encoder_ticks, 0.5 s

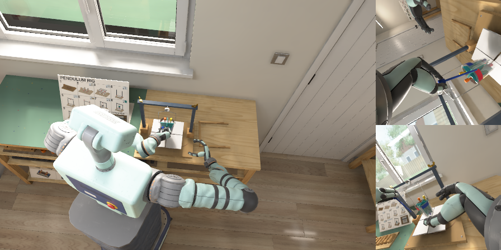R joints 37 75 -85 104 45 41 70, 380 -202 242, -1 97 -26, 99 4 10, 60, tips 13 3 105, 20 76 105, 5 75 105. L joints 52 15 -81 117 29 -130 59, 384 -25 295, 75 50 -44, -55 83 1, 4, tips 12 -27 104, 13 -49 105, 6 -37 60. Torso joints 410. Base. Camera -264 -364 1486, 51 16 -84, 41 -91 7
2468,2897,1080,3237,2555,2515,2845,60,13,3,105,20,76,105,5,75,105,2642,2217,1128,3377,2376,572,2719,4,12,-27,104,13,-49,105,6,-37,60,410,0,0,2048

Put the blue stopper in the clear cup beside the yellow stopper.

2467,2897,1080,3237,2554,2517,2845,60,13,3,105,20,76,105,6,75,105,2774,2275,1022,3369,2313,769,2671,0,13,-30,104,13,-47,104,6,-37,59,411,0,0,2048
